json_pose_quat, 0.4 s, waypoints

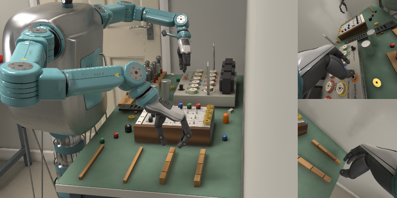R 486 -331 133, -1 0 -100, 100 0 -1, 30, tips 15 24 124, 24 69 126, 6 69 125. L 400 430 116, -9 -4 -99, -45 89 0, 15, tips 15 -26 124, 15 -68 125, 7 -44 74. Base. Camera 675 -1302 643, -23 90 -36, 97 23 -6
{"right": {"position": [0.486, -0.331, 0.133], "rotation": [0.003, -0.709, -0.706, 0.002], "gripper": 0.030, "thumb": [0.015, 0.024, 0.124], "index": [0.024, 0.069, 0.126], "middle": [0.006, 0.069, 0.125]}, "left": {"position": [0.400, 0.430, 0.116], "rotation": [0.050, 0.233, -0.971, 0.011], "gripper": 0.015, "thumb": [0.015, -0.026, 0.124], "index": [0.015, -0.068, 0.125], "middle": [0.007, -0.044, 0.074]}, "base": [0.000, 0.000, 0.000]}

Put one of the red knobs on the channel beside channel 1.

{"right": {"index": [0.024, 0.070, 0.126], "middle": [0.007, 0.069, 0.125]}, "left": {"position": [0.383, 0.574, 0.105], "rotation": [0.023, 0.365, -0.931, 0.006], "index": [0.015, -0.067, 0.125], "middle": [0.006, -0.044, 0.074]}}
